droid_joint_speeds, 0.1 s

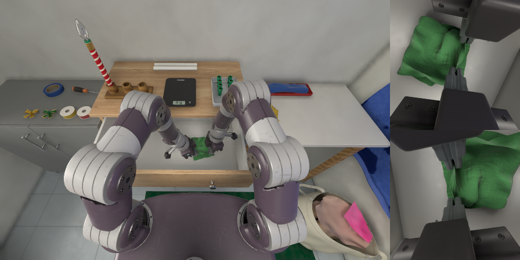R joints -13 38 31 93 19 21 -112, 408 -83 17, -8 11 -99, 96 29 -4, 3. L joints -17 24 55 87 90 23 -144, 395 1 23, 10 -43 -90, -96 -28 3, 2. Torso joints 691. Base. Head 0 55. Camera 15 0 779, 57 0 -82, 0 -100 0

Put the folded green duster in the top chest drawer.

[0.00, -0.09, 0.05, 0.10, 0.05, -0.05, -0.06, 0.94, -0.04, -0.07, 0.08, 0.01, 0.08, -0.01, -0.05, 1.00, 0.000, 0.000, 0.000, 0.00, 0.00, 0.00]
